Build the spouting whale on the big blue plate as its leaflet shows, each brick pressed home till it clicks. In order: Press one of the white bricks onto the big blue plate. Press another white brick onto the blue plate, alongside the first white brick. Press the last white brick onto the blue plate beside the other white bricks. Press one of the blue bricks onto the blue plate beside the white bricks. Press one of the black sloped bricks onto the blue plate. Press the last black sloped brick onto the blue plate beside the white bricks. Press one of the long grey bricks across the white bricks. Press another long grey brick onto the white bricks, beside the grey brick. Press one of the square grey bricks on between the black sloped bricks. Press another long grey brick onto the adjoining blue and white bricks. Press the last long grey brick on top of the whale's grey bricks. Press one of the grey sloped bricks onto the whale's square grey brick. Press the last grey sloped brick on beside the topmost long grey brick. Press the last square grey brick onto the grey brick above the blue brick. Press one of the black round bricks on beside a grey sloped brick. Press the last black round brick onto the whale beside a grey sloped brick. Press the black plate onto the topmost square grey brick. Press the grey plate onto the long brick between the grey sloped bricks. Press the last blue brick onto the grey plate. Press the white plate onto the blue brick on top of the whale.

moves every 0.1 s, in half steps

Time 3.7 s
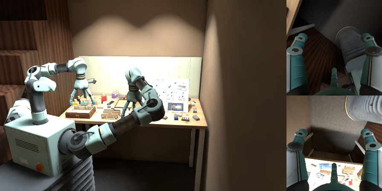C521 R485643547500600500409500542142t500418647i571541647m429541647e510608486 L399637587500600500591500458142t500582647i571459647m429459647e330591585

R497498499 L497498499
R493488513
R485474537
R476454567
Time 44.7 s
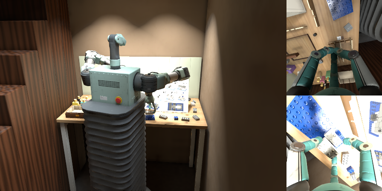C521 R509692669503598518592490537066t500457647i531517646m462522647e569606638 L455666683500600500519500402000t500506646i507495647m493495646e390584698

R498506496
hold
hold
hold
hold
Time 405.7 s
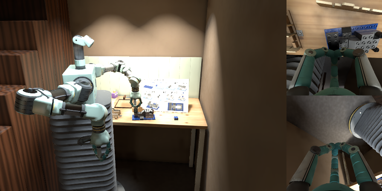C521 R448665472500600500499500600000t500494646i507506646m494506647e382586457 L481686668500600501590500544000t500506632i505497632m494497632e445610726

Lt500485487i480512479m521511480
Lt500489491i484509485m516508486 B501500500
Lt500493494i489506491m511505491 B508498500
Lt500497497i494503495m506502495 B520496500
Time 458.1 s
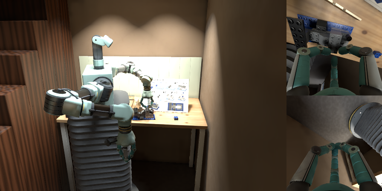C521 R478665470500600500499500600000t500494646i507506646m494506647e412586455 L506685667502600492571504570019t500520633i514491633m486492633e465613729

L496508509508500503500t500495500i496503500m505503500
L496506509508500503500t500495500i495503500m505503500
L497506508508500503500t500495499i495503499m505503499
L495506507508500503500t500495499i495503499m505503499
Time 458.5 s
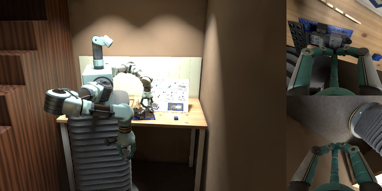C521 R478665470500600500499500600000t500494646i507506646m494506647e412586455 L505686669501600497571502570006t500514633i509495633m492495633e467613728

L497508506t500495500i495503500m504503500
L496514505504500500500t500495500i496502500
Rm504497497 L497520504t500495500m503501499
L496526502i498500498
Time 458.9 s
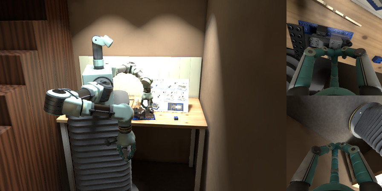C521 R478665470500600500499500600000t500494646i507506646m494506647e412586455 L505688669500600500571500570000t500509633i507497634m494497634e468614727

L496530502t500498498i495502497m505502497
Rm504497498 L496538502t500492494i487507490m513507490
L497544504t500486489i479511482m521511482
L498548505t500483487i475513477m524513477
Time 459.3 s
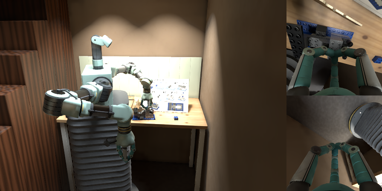C521 R478666470501600500499500600000t500494646i507506646m494506647e412586455 L505689669502600500571499570000t500507630i506498630m495498630e468615727

L497548506i477512480m523513479
L497548506t500484489
L497546506
R505496504 L497532506
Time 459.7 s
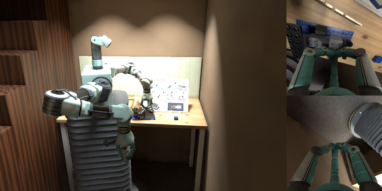C521 R477665470501600500499500600000t500494646i507506646m494506647e412586455 L505689669502600499571499570000t500507630i506498630m495497630e468615727

L497516506t500499503i497500503m501501503
L497494506t500498503
L497476506t500499502m501500502
L496474505501500502500t500499499i497501498m503501498
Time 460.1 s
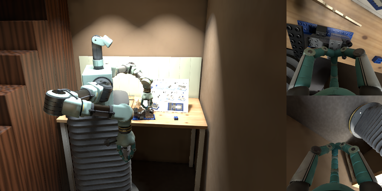C521 R478665470501600500499500600000t500494646i507506646m494506647e412587455 L505688669501600500571500570000t500507633i507497632m494497633e468615728

L496478500t500490492i486507488m514508487
Lt500483486i479512479m522513478
Lt500482485i477513477m523514476
hold
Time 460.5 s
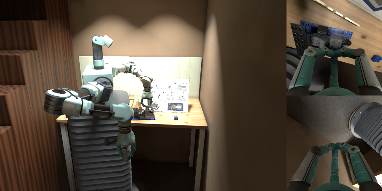C521 R478665470500600500499500600000t500494646i507506646m494506647e412586455 L505686670500600500571500570000t500506632i506497632m495497632e468613728

hold
L500496500497500499500t500486488i481510481m519511480
L501492497495500498500t500502496i496501493m503502492
L501490493492500497500t500519501i515490500m484490499
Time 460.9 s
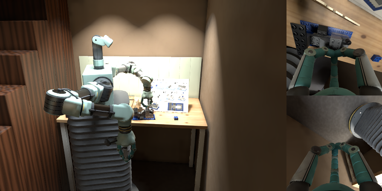C521 R478665470500600500499500600000t500494646i507506646m494506647e412586455 L505685669500600499571501570000t500507631i506498631m495497631e467613728

L500490491489500497500t500524502i521485501m478486501
L500490491489500497500t500522504i520487504m479487504
L500490491489500497500i512493502m488493502
L503490492489500497500t500504501
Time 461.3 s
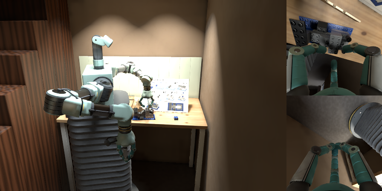C521 R478665470500600500499500600000t500494646i507506646m494506647e412586455 L506684668502600493571503570047t500532634i526484633m474484633e465613729

L501490493490500498500
L501490493490500498500t500499499i500501500m500501500
L503490492489500497500i500501500
L500490491489500497500
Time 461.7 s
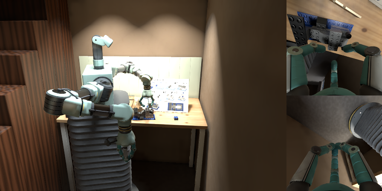C521 R478665470500600500499500600000t500494646i507506646m494506647e412586455 L506682666503599488571506570048t500532633i528484633m472484633e464614730

L501492493492500497500
L499494494495500498500
hold
L499496498497500499500
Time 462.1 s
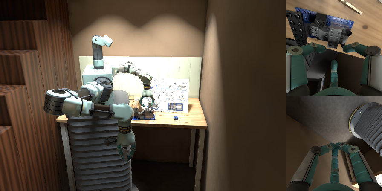C521 R478665470500600500499500600000t500494646i507506646m494506647e412586455 L507682665504599484571508570048t500532633i528484633m472484633e463614730

hold
hold
hold
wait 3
L496506502500498500500e502498499
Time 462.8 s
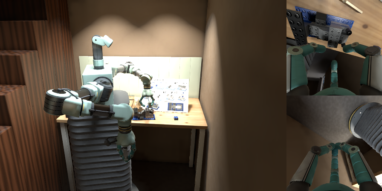C521 R478665470500600500499500600000t500494646i507506646m494506647e412586455 L507681665504598483571509570048t500532633i528484633m472484633e462614730

L495514503e500500500
L495522503500496500500
L495528503
L495530503
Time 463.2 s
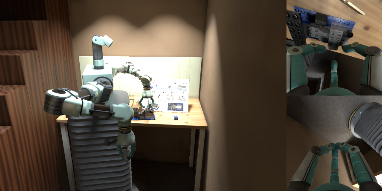C521 R478665470500600500499500600000t500494646i507506646m494506647e412586455 L506684665505599483570509571048t500532633i528484633m472484633e462615730

L496528502
L498522501
L498516501
hold
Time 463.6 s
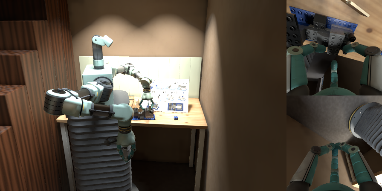C521 R478665470500600500499500600000t500494646i507506646m494506647e412586455 L506689665505599483570509571048t500532633i528484633m472484633e462617730

L497504499
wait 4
Rm505496497
hold
hold
Lt500492500i493504500m507504500
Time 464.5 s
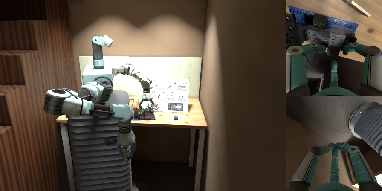C521 R478665470500600500499500600000t500494646i507506646m494506647e412586455 L506690665505599483570509571048t500532633i528484633m472484633e462617730

Lt500500501i499500500m501500500
Lt500498498i496502498m504502498
Lt500497499i495503500m505503500
Lt500491499i496502500m504503500
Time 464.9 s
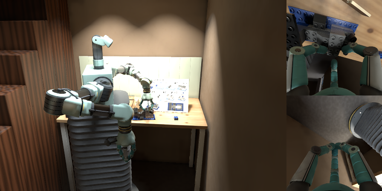C521 R478665470500600500499500600000t500494646i507506646m494506647e412586455 L506690665505599483570509571038t500528632i523487632m477487632e462617730

Lt500495500i496502500m504502500
Lt500500499i498502498m501500499
Lt500499498i495505497m503502498
hold
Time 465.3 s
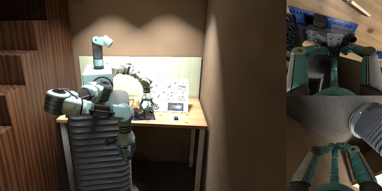C521 R478665470500600500499500600000t500494646i507506646m494506647e412586455 L506690665505599483570509571033t500526632i521487632m481489632e462617730

Lt500496499m503502499
hold
Lt500496498
L498496501
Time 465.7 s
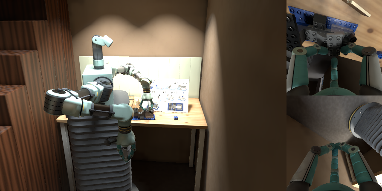C521 R478665470500600500499500600000t500494646i507506646m494506647e412586455 L506690665505599483570509571030t500526633i520486632m483491631e462617730

L498492501
L498484501
L498476501
L498470501
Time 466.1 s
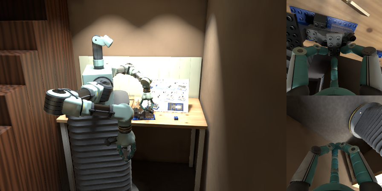C521 R478665470500600500499500600000t500494646i507506646m494506647e412586455 L506688665505599483570509571030t500526633i520486632m484491631e462617730

L498468501
L498472501i497506498
hold
hold
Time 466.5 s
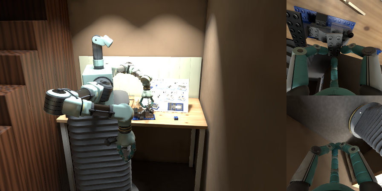C521 R478665470500600500499500600000t500494646i507506646m494506647e412586455 L506684665505599483570509571030t500526633i521487633m484491631e462615730

hold
hold
L496496500499520498500
L493496499499540498500
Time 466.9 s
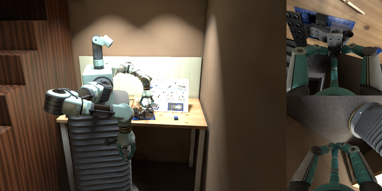C521 R478665470500600500499500600000t500494646i507506646m494506647e412586455 L506683665504598483571509570030t500526633i521487633m484491631e462614730

L493496499499542498500
L495496498500530500500
Rm505497498
L497498499500506500500
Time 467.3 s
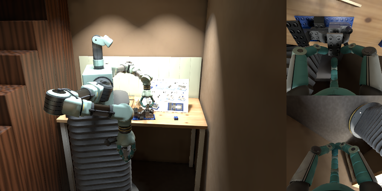C521 R478665470500600500499500600000t500494646i507506646m494506647e412586455 L505683664501598482583509554030t500526633i521487633m484491631e463614730

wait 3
Rm504497497
hold
hold
L498502501500498500500
L498508501
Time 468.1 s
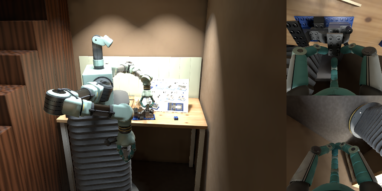C521 R478665470500600500499500600000t500494646i507506646m494506647e412586455 L505683664501598482584509554030t500526633i521487633m484491631e463614730

L498516501
L498522501500498500500
L498522501
L498520501
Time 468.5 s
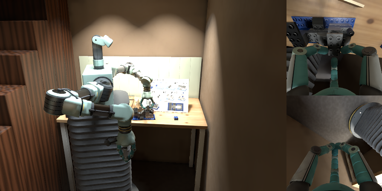C521 R478665470500600500499500600000t500494646i507506646m494506647e412586455 L505687664501598482583509555030t500526633i521487633m484491631e463615730

L497516499
L497514499
L498510501
L498508501
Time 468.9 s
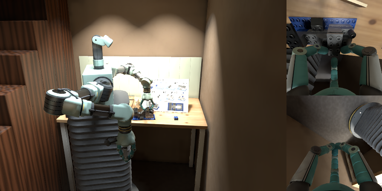C521 R478665470500600500499500600000t500494646i507506646m494506647e412586455 L505689664501598482583509555030t500526633i521487633m484491631e463617730

hold
L500502500
L499500503
L497500504
hold
L494500501
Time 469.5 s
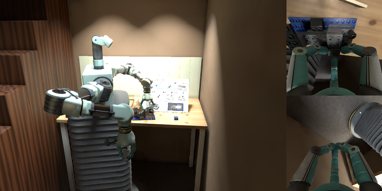C521 R478665470500600500499500600000t500494646i507506646m494506647e412586455 L505690664502598483583508555030t500526632i521487633m484491631e463617730

L495500498
L495500496
L498500496
L501500497
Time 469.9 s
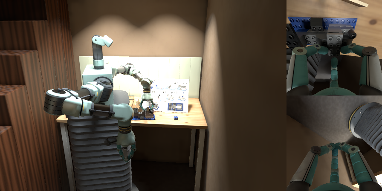C521 R478665470500600500499500600000t500494646i507506646m494506647e412586455 L505690664502598483583508555030t500526632i521487633m484491631e463617729

L501500502
L499500503
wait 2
L496498502t500497499i498504498
L496496502t500499500i499502500
Lt500501500i501500500m499500500
L498494501t500502500i502499500m498499500
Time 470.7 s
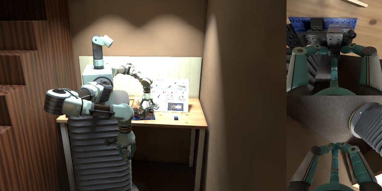C521 R478665470500600500499500600000t500494646i507506646m494506647e412586455 L505690664501598482583509555031t500527633i521487633m483491631e463617729

L498490501t500504500i503498500m497498500
L498486501i504498500m493496501
L498482501
L498478501t500499500m495497502
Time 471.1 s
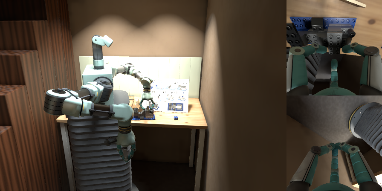C521 R478665470500600500499500600000t500494646i507506646m494506647e412586455 L505688664501598482583509555041t500530633i525485633m477487631e463616730

L498482501t500499500i501500500m497498501
hold
hold
hold
L497498504502500499500t500495500i496503500m503502500
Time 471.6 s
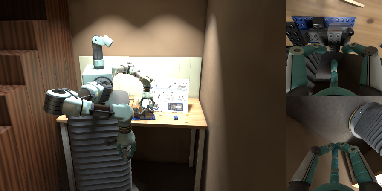C521 R478665470500600500499500600000t500494646i507506646m494506647e412586455 L505686664502598482583509555042t500529633i525485633m475486632e463616730

L498498505504500500500t500494500m504502500
L497500508507500501500i495503500m504502500
L497500508509500500500t500497500i495503500m504502500
L498500510510500502500t500498500i495503500m504502500
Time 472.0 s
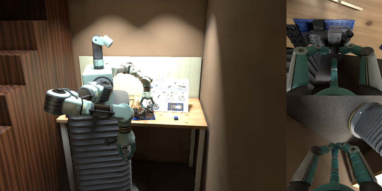C521 R478665470500600500499500600000t500494646i507506646m494506647e412586455 L505686665501599486583507555030t500523633i519489633m480488632e464615730

L497500508509500500500t500497500i495503500m504502500e513488495
L498498510509500500500t500497500i495503499m504502500
L497498508509500500500t500496500i495503499m504502500
L498498510510500502500t500496500i495503500m504503500
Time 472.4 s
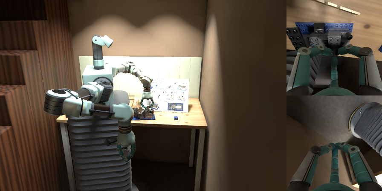C521 R478665470500600500499500600000t500494646i507506646m494506647e412587455 L505687667501600491583504556019t500519633i513492632m484491632e465613729

L497500508510500502500t500496500i496502500m504503500
L498500510t500496500i496502500m504503500
L497500508507500501500t500496500i496502500m504502500
L497500508509500500500t500495500i496502500m504502500
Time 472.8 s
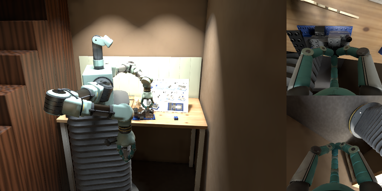C521 R478665470500600500499500600000t500494646i507506646m494506647e412586455 L505687668500600496583502556008t500514633i509495633m489494633e467613728

L497502508509500500500t500495500i496503500m504502500
L499508507507500501500t500495500i496503500m504502500
L497516504t500495500i496502500m504502500
L497524504t500495500m505503500
